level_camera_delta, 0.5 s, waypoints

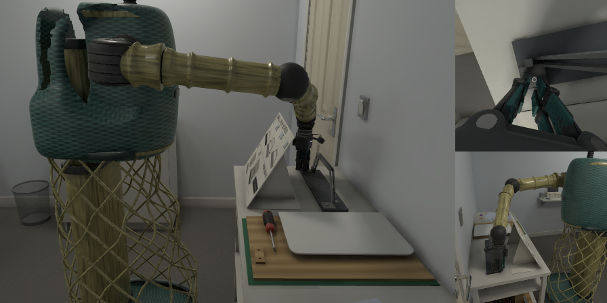R 341 538 1507, 0 100 0, -46 0 -89, 15. Base. Camera 568, 0 30 95, 100 -1 0

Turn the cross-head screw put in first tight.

R501500484500383501500 B500500500
